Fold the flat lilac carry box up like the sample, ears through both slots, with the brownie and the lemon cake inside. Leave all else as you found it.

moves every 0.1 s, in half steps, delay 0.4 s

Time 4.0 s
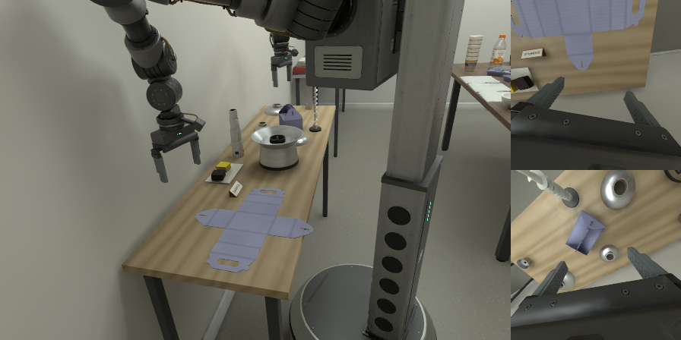C527 R525588637500600500441500419110e581495630 L442601448500600500441500419110e440482411

hold
B499500503
B497500511
B493500522
L500500496 B490500533
R499496494 B487499543
L503500494 B484499553
B481499560
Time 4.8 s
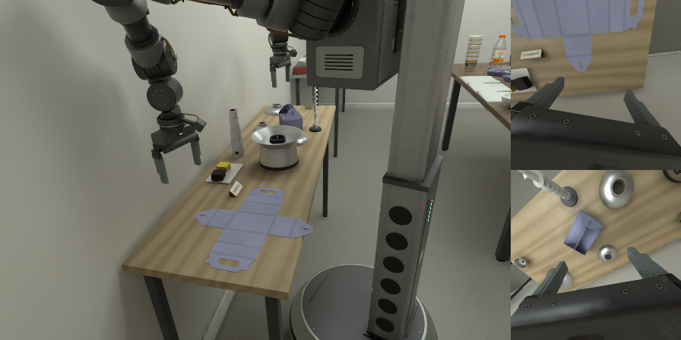C527 R521589635500600500443500418110e578495629 L444601444500600500443500418110e444482406

B479499566
R500500500 L502498499 B477499571
R500500500 B475498577
B475498580
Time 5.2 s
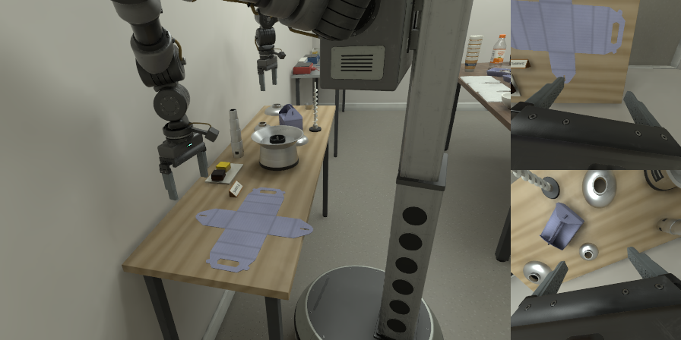C527 R503588620500600500456500410110e560495623 L456601419500600500456500410110e462482382

B475498580
R501498498 L501500498 B475498578
B475498579
B477498574
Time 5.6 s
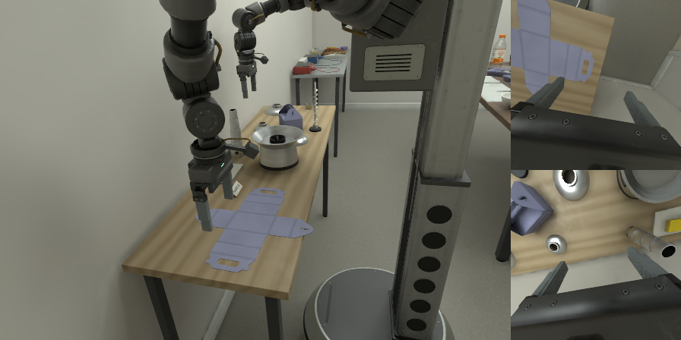C527 R482589594500600500478500402110e536496609 L481601387500600500478500402110e495482352

B478498569
B480499562
B482499555
L497498503 B485499548
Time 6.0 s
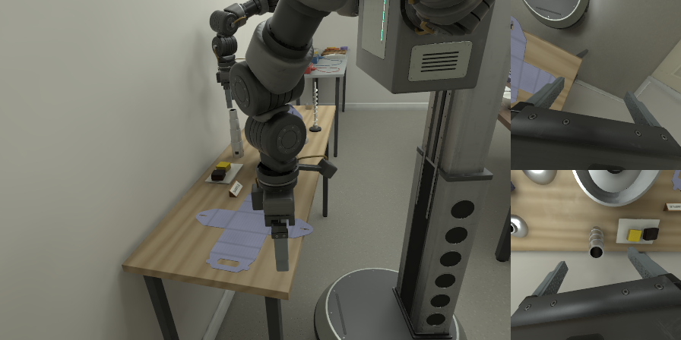C527 R467588562500600500501500400110e516496589 L514601361500600500501500400110e536482330

R500502506 B488499540
L497500502 B491499529
B494499518
L497500502 B498500508
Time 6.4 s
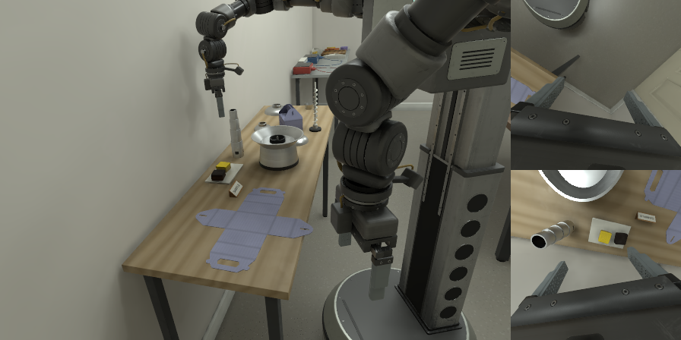C527 R461588537500600500518500402110e504496572 L542601347500600500518500402110e568482320

R501502504
R498502504 L497500502
R498500501
hold
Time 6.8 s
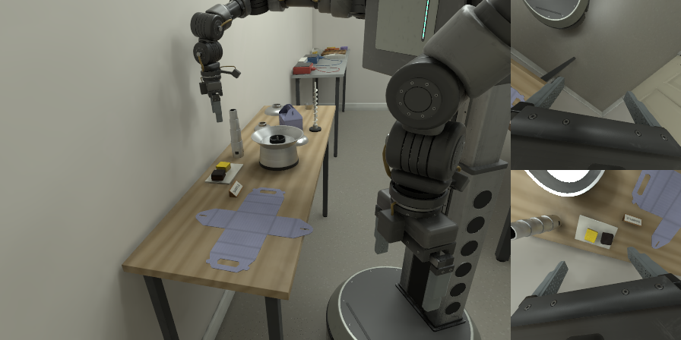C527 R460588528500600500524500403110e501496566 L551601343500600500524500403110e579482318

hold
hold
L501498494
L504496488498500501500
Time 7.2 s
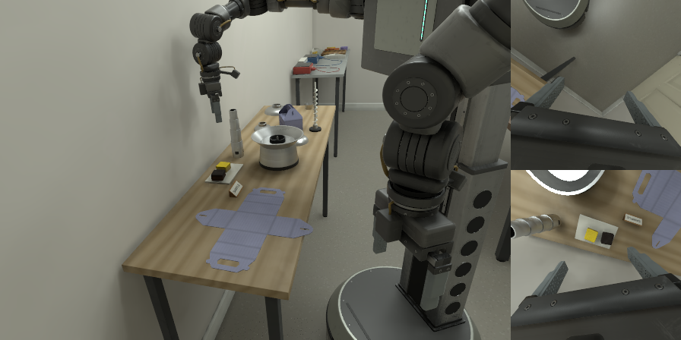C527 R459588529500600500524500403110e501496566 L551601344500600500524500403110e579482318

L507492475496502501500
L511488468494502502500
L515486458494502502500
L522486451494502502500e539486490
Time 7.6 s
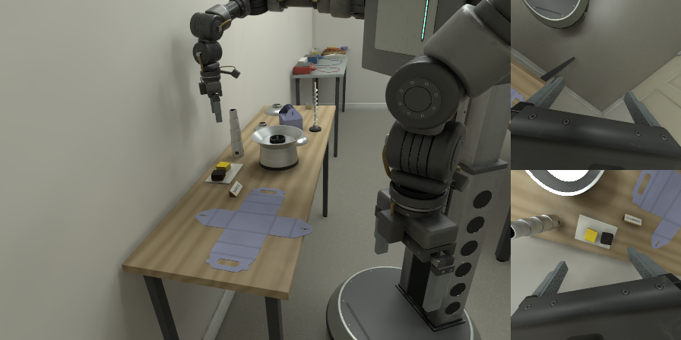C527 R459588528500600500524500403110e501496566 L551601342500600500524500403110e580482318

L525484446491504501500
L531482444491504501500
L538484442491504501500
L544486440493504500500
